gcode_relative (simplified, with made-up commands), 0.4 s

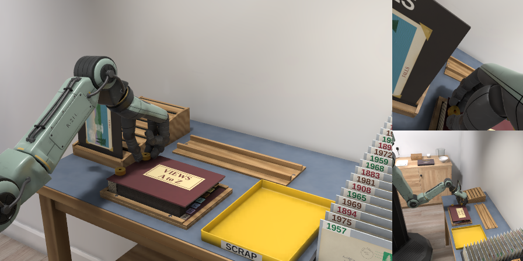R 466 405 67, 0 0 -100, 86 52 0, 17, tips 20 38 149, 31 73 151, 8 74 151, -14 49 80. Base. Camera 394 -822 666, 14 90 -41, 99 -17 -2

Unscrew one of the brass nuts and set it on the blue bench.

G91 G1 X0.6 Y-0.4 Z-0.3 A0.2 B0.2 C26.3 S0.0
M100 (thumb) 2.6 24.4 -10.0
M100 (index) -2.6 -10.3 -5.6
M100 (middle) -1.0 -15.7 -6.8
M100 (ring) 0.5 0.1 -5.7
